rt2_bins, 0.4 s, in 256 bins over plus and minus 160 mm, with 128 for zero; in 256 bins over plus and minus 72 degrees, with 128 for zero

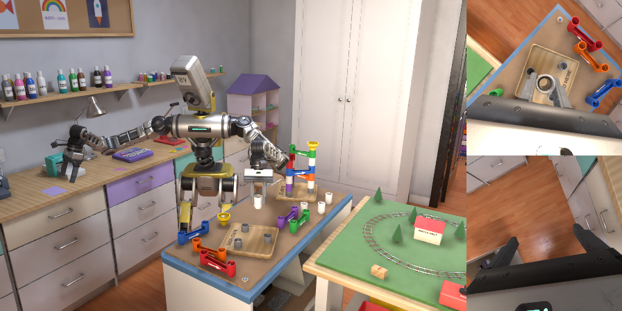R 438 -547 191, 28 -24 -93, -64 -77 0, 110. L 609 325 183, 45 1 -89, 1 -100 -1, 31. Base. Camera 1870 395 780, -94 -12 -31, -12 99 -2

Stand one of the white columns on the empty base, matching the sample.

0 128 128 128 128 128 128 0 129 131 73 127 128 131 206 128 128 128
